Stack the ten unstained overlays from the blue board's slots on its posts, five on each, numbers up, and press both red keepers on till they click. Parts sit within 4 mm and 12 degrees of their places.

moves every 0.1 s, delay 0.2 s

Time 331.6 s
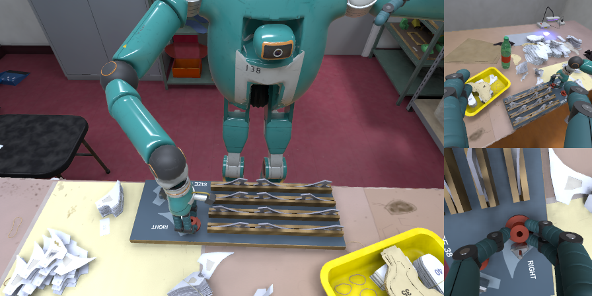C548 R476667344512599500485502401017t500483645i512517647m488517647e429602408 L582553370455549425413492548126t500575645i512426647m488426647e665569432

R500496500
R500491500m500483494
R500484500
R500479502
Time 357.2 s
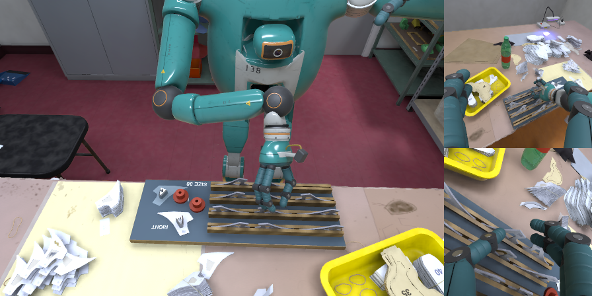C548 R530643343500570429421456457034t500474645i512525647m488525647e459620406 L581553370455549425413492548126t500575645i512426647m488426647e665569432

R551494506481502499500e544501503
R548496506482502499500e544500505
R544499506483502499500e542500508
R533509507487502499500e533503511
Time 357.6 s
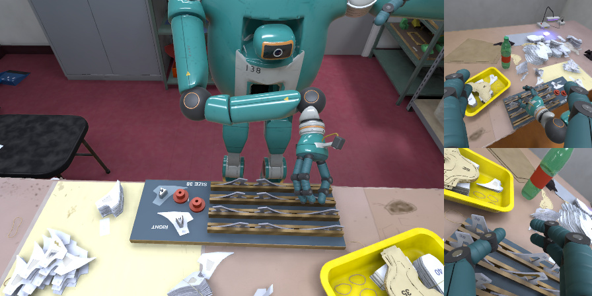C548 R552639345497548412419447474034t500474645i512525647m488525647e477621406 L581553370455549425413492548126t500575645i512426647m488426647e665569432

R522518508490501499500e523506513
R510528509494500500500e511510513
R503532509497500500500e504511512
R499530508
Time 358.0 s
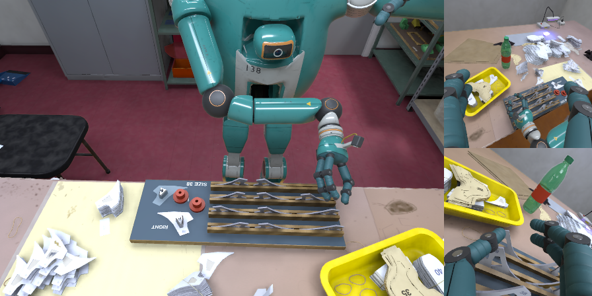C548 R565644348495531405418444486034t500474645i512525647m488525647e492622411 L582553370455549425413492548126t500575645i512426647m488426647e665569432

R499523506
R500516504
R500509502
R499504501500500500500
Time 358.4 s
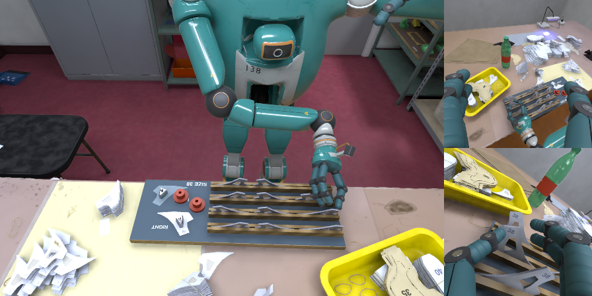C548 R565655351495529404418444487034t500474645i512525647m488525647e494627415 L581553370455549425413492548126t500575645i512426647m488426647e665569432

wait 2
R500500500
hold
R501503498
R502506495
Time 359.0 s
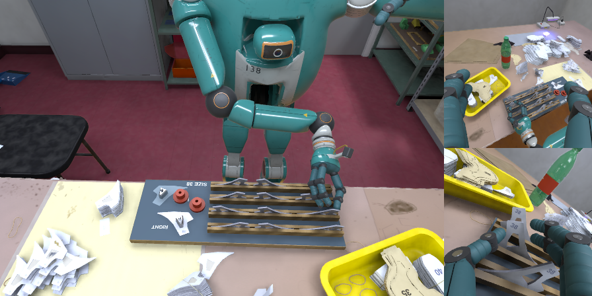C548 R565657351495529404418444487034t500474645i512525647m488525647e494628416 L581553370455549425413492548126t500575645i512426647m488426647e665569432

R502505494499500501500
R501502494
R501501497500499500500
hold
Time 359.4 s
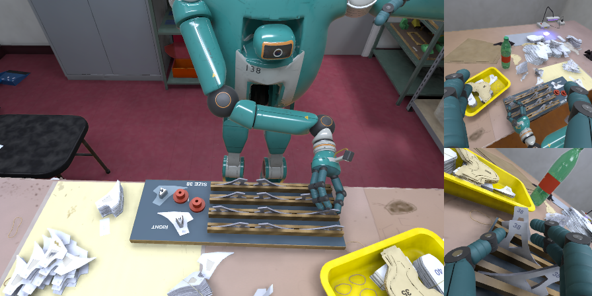C548 R566658350495528404418444488034t500474645i512525647m488525647e496628417 L582553370455549425413492548126t500575645i512426647m488426647e665569432

hold
hold
Rt500505500i500495500m500495500
R499500499500501500500
Rt500501500i500499500m500499500
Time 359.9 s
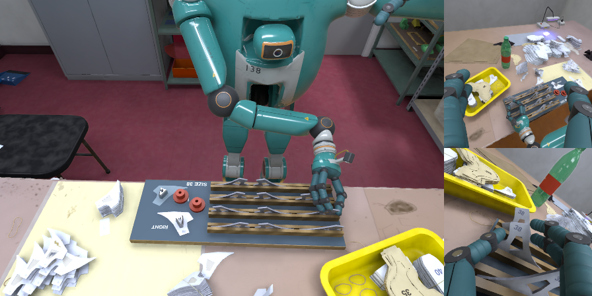C548 R566659349496528404418444487034t500474645i512525647m488525647e496627417 L581553370455549425413492548126t500575645i512426647m488426647e665569432

R500500500t500501500i500499500m500499500
Ri500499500m500499500
hold
Rt500501500
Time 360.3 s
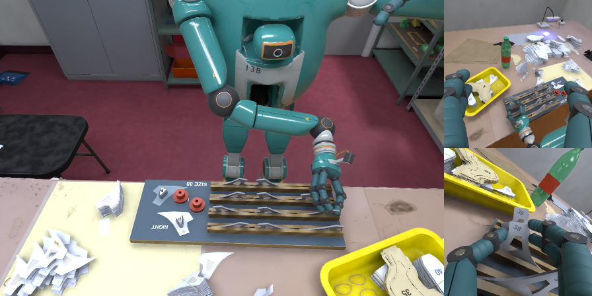C548 R566659349495528404418444488028t500477645i512522647m488522647e496627417 L582553370455549425413492548126t500575645i512426647m488426647e665569432

hold
hold
R500498499t500501500m500498500
R500496499
R500493498i500499500
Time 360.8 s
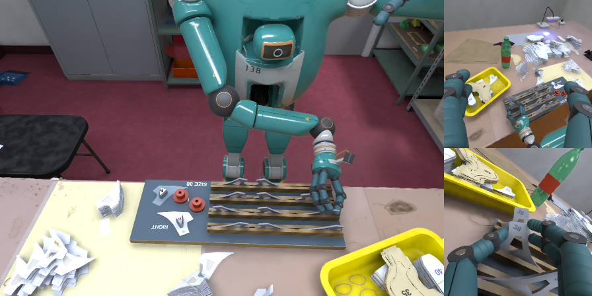C548 R566659349495528404418444488026t500478645i512521647m488522647e496627417 L581553370455549425413492548126t500575645i512426647m488426647e665569432

R500491498t500502499
R500488497e498494493
R501485496
R501485495i500498499m500498499
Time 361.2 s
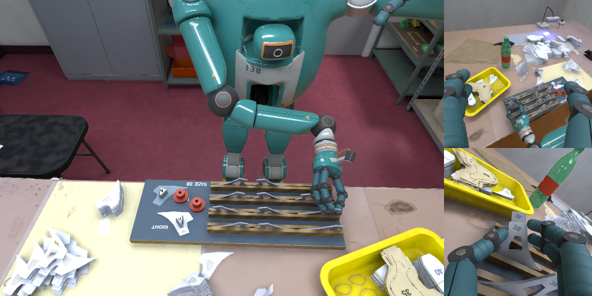C548 R566655348495529404418444488026t500478645i512521647m488521647e495626415 L581553370455549425413492548126t500575645i512426647m488426647e665569432

R500487496t500501500
R500492498
hold
hold
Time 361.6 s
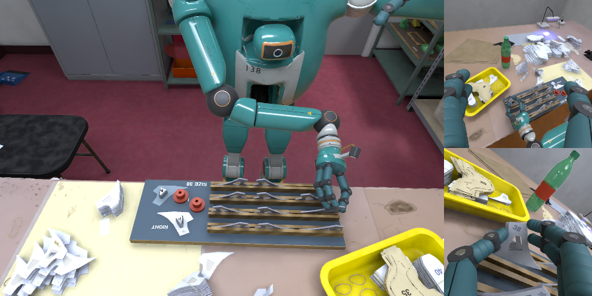C548 R566650346495529404418444488025t500478645i512520646m488521647e495624413 L582553370455549425413492548126t500575645i512426647m488426647e665569432

R500495499501500500500
R500488497503500500500
R498479494506500499500
R494475493509500499500i500500501
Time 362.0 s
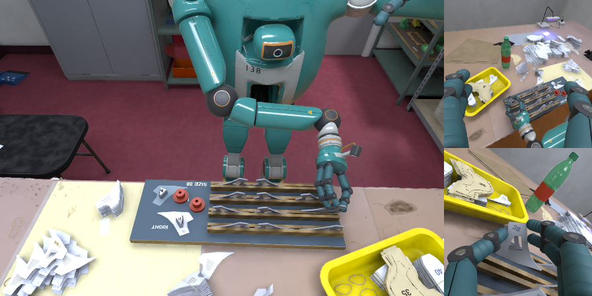C548 R566649346495529404418444487025t500478645i512520646m488520647e495624413 L582553370455549425413492548126t500575645i512426647m488426647e665569432

R484477493512501500500e486489486
R473484493515501500500e478491486
R462493494517501499500e469498490
R454501496517501499500e464503495
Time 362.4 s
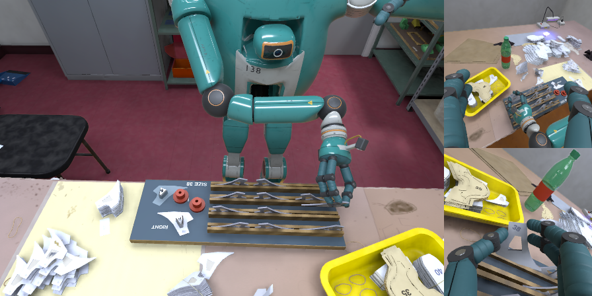C548 R563640343495541409418446481025t500478645i512520647m488521647e491620408 L582553370455549425413492548126t500575645i512426647m488426647e665569432

R450505497518501500500e462504497
R451505497518501500500e464502498
R451506497518501499500e465501499
R450506496518501499500e467499500
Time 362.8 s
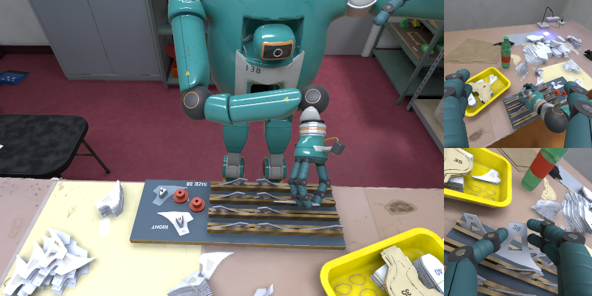C548 R544639342495563423417454468025t500478645i512520647m488521647e476620406 L581553370455549425413492548126t500575645i512426647m488426647e665569432

R449506496518501499500i500499499m500499500e469497501
R450506497518501500500e472495501
R451506497519501500500e474494500
R451507496519501499500e476493500
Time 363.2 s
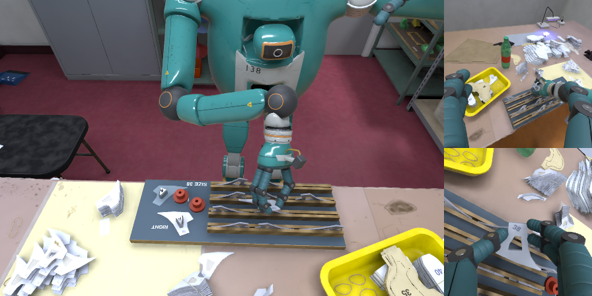C548 R522642341495582442416465458025t500478645i512520647m488521647e462620406 L581553370455549425413492548126t500575645i512426647m488426647e665569432

R450507496518501499500e477491500
R449506496518501500500
R450506497518501500500
R451507497518501499500e478480494
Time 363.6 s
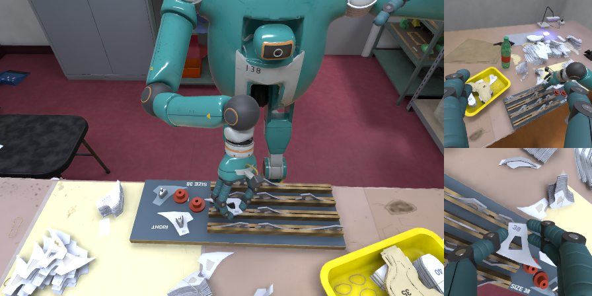C548 R501646340496594467416479451025t500478645i512520647m488521647e451617406 L582553370455549425413492548126t500575645i512426647m488426647e665569432

R454508496517501499500e477473492
R458509496515501500500e484475492
R467514497513500500500e494485495
R478520499510500500500e502495496
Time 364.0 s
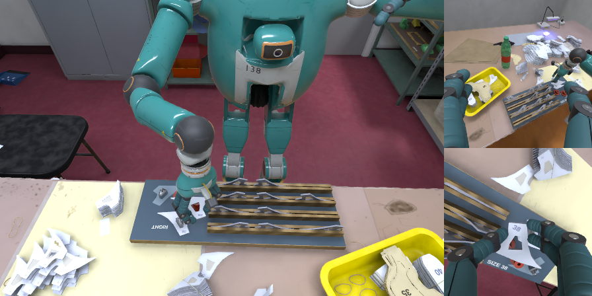C548 R480649340497600493415494448025t500478645i512520647m488521647e442609404 L581553370455549426413492548126t500575645i512426647m488426647e665569432

R489523499507500500500
R497521499504500500500
R500516500
R500511500
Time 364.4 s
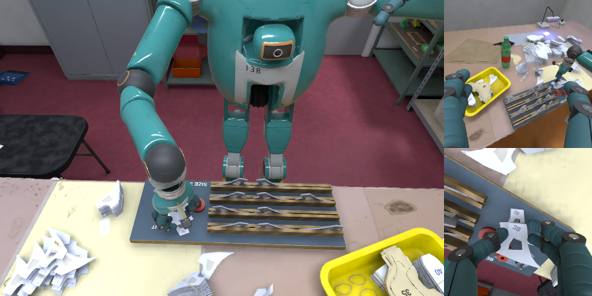C548 R469657339497600509415503448025t500478645i512520647m488521647e441605402 L581553370455549425413492548126t500575645i512426647m488426647e665569432

R500506500500500500500
R500502500
hold
hold
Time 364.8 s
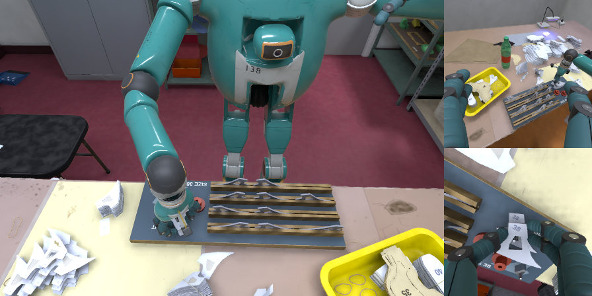C548 R469662339498599511415504448025t500478645i512520647m488521647e443606402 L581553370455549425413492548126t500575645i512426647m488426647e665569432

R502503501502500502500
R503506502504500504500
R503508501
R501508500
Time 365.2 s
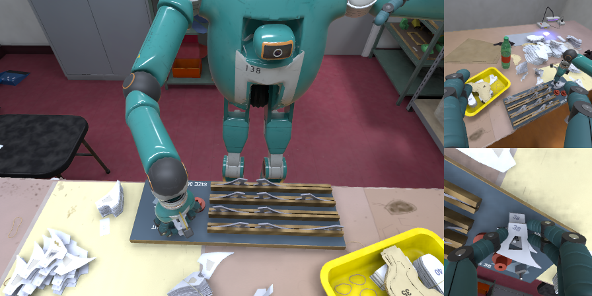C548 R470663340496599513415503448025t500478645i512520647m488521647e444606402 L581553370455549425413492548126t500575645i512426647m488426647e665569432

R500507500
R499506500
R500504500
R500504500
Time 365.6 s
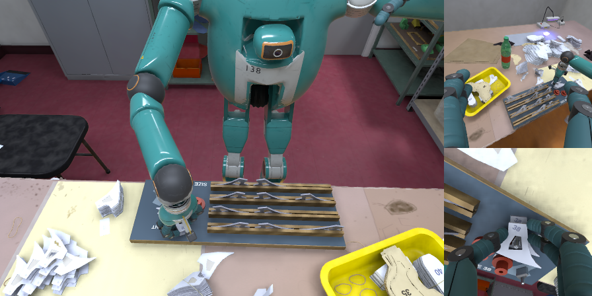C548 R470667340494599515415503448025t500478645i512520647m488521647e447607401 L581553370455549425413492548126t500575645i512426647m488426647e665569432

hold
hold
hold
Rt500501500m500499500
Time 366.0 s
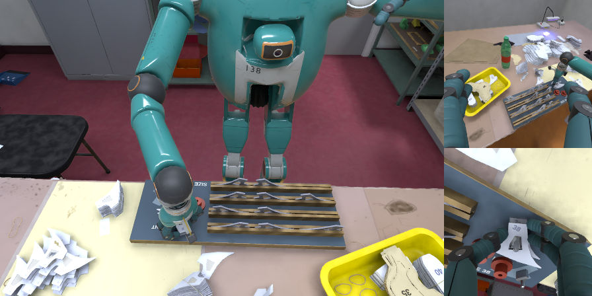C548 R470668340494599515415503448025t500478645i512520647m488521647e447607401 L581553370455549425413492548126t500575645i512426647m488426647e665569432

Rt500501500m500499500
Rt500498500i500502500m500502500
Rt500497500i500503500m500503500
Rt500496500i500504500m500504500
Rt500498500i500504500
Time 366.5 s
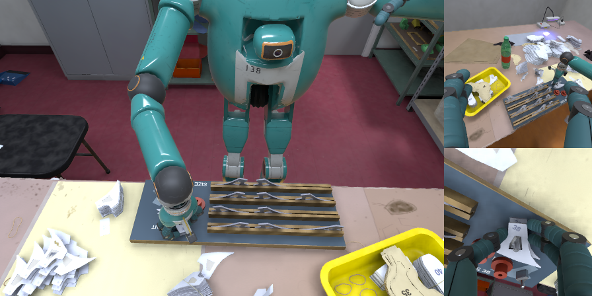C548 R470668340494599515415503448027t500477646i512521647m488522647e447607401 L581553370455549425413492548126t500575645i512426647m488426647e665569432

hold
hold
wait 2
R500497500
R500493500
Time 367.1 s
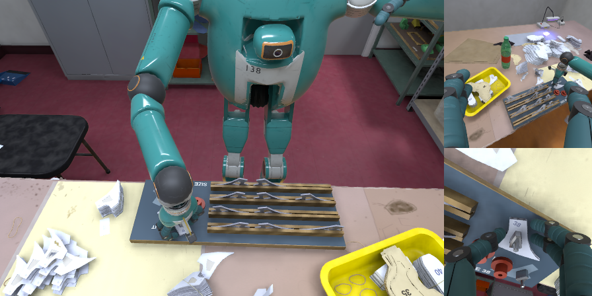C548 R470668340494599515415503448034t500474646i512525647m488525647e447607401 L581553370455549425413492548126t500575645i512426647m488426647e665569432

R500486500497500500500
R501482501494500500500
R502480502490500500500
R504480504487499500500
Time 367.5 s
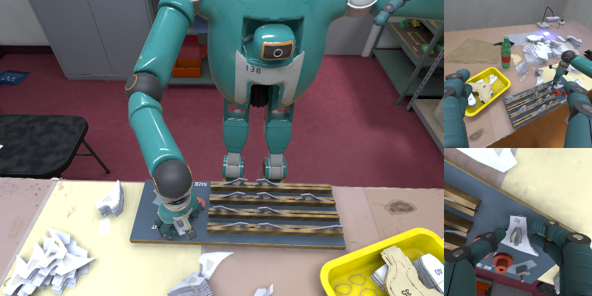C548 R470663340494599511415501448034t500474646i512525647m488525647e445607402 L582553370455549425413492548126t500575645i512426647m488426647e665569432

R508483506484499500500
R512487508483499500500
R516490510482499499500
R519491511482498499500e486511516
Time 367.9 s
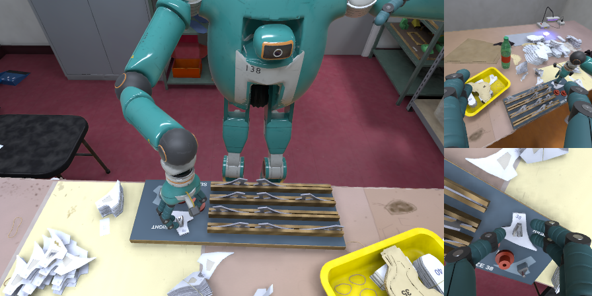C548 R474655342494599487415488448034t500474646i512525647m488525647e435611409 L581553370455549425413492548126t500575645i512426647m488426647e665569432

R520492511482498500500
R520493511482498500500
R520494511482499500500
R519493511482499500500
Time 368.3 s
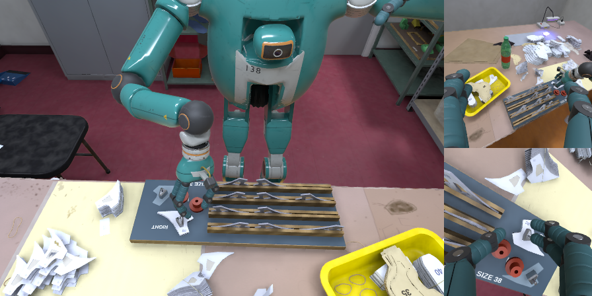C548 R481651345495593463416476451034t500474646i512525647m488525647e431615415 L581553370455549425413492548126t500575645i512426647m488426647e665569432

R520493511482498499500
R519493511482498499500
R520493511482499500500e501511511
R520493511482499500500e503511509
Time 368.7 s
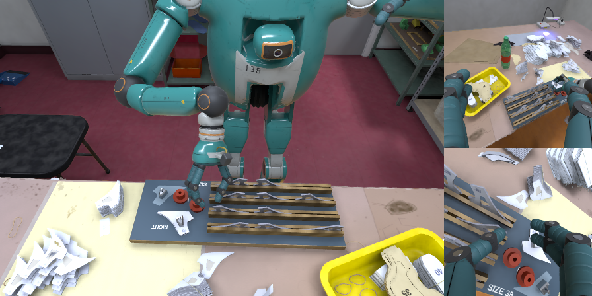C548 R489648349496580440417464458034t500474646i512525647m488525647e429621421 L581553370455549425413492548126t500575645i512426647m488426647e665569432

R520493511482499500500e504512510
R519495511482499500500
R519493510481498500500
R519495510482498500500
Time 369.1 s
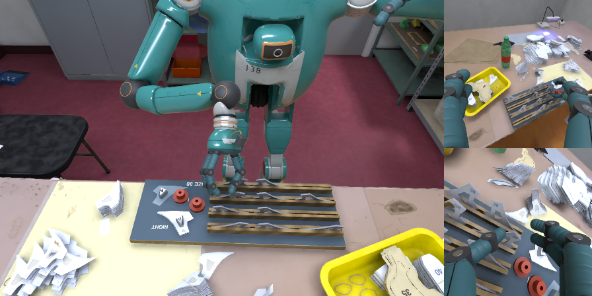C548 R498644354497561420417454468034t500474646i512525647m488525647e431626425 L582553370455549425413492548126t500575645i512426647m488426647e665569432

R518496510483499500500
R515500510485499500500e506511509
R511507509488499500500
R506511507492499500500
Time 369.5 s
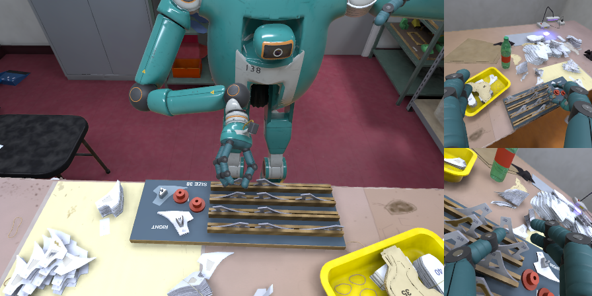C548 R506641358498538408417447480034t500474646i512525647m488525647e435632430 L582553370455549425413492548126t500575645i512426647m488426647e665569432

R503511505496499500500
R501509503498500500500
R501505501
R500502500
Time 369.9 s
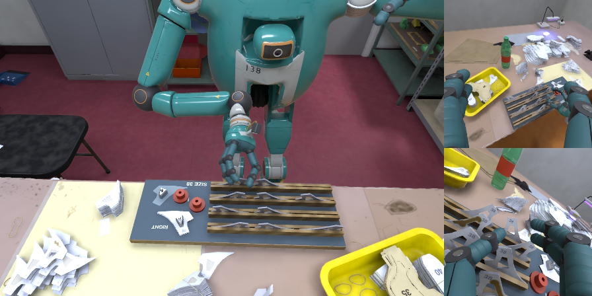C548 R508645360499528404418445484034t500474646i512525647m488525647e436636434 L581553370455549425413492548126t500575645i512426647m488426647e665569432

hold
hold
R497505501501500500500
R494510503502500501500
R495514504e495500505
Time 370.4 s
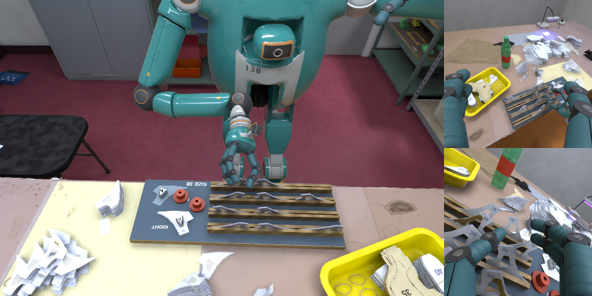C548 R508646360499528404418445485034t500474646i512525647m488525647e436636435 L581553370455549425413492548126t500575645i512426647m488426647e665569432

R498515504e497501505
R499516504e499503506
R500515505e500504507
R500514504e500503506
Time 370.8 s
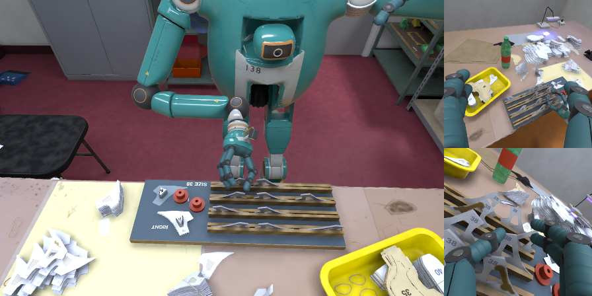C548 R507652362499529404418445484034t500474646i512525647m488525647e434637437 L581553370455549425413492548126t500575645i512426647m488426647e665569432

R500510503e500502504
R500506502
hold
hold
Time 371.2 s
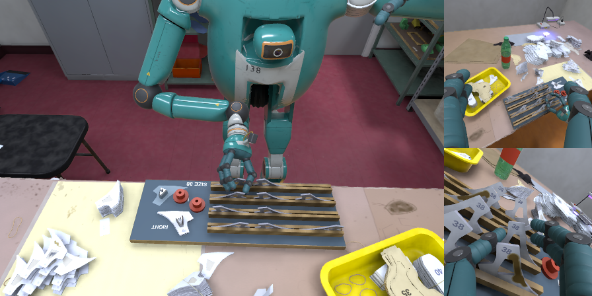C548 R507657364499529404418445484034t500474646i512525647m488525647e434638439 L581553370455549425413492548126t500575645i512426647m488426647e665569432

hold
R500502497
R500504494
R500504492499500499500
R500503493
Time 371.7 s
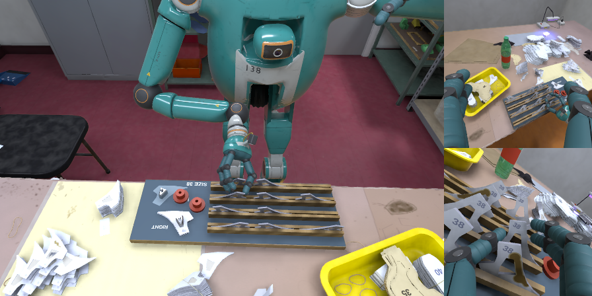C548 R507658363499529404418445484034t500474646i512525647m488525647e435638440 L581553370455549425413492548126t500575645i512426647m488426647e665569432

R500501496500500500500
hold
hold
hold
